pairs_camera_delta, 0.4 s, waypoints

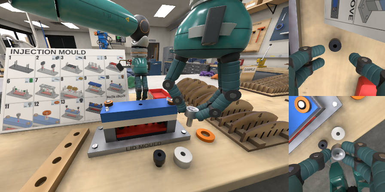R 88 22 180, -1 93 38, 90 17 -39, 14, tips 0 -16 145, 12 15 146, -12 15 146. L -21 -3 402, -1 93 37, -26 -36 90, 37, tips 0 28 145, 12 -26 146, -12 -27 147. Base. Head 7 22. Camera 1080, 0 -93 -37

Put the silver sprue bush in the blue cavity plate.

R: position x=+0 y=-12 z=-5 rotation rx=-0.2 ry=+0.0 rz=-0.1 grip=-14 thumb thumb_x=+0 thumb_y=+13 thumb_z=-5 index index_x=+0 index_y=-11 index_z=-4 middle middle_x=+0 middle_y=-10 middle_z=-4 | L: position x=+1 y=+0 z=+0 rotation rx=+0.1 ry=+0.0 rz=-0.1 grip=+1 thumb thumb_x=+0 thumb_y=+1 thumb_z=+0 index index_x=+0 index_y=+0 index_z=+0 middle middle_x=+0 middle_y=+0 middle_z=+0 | head pan=-0.1 tilt=+0.0
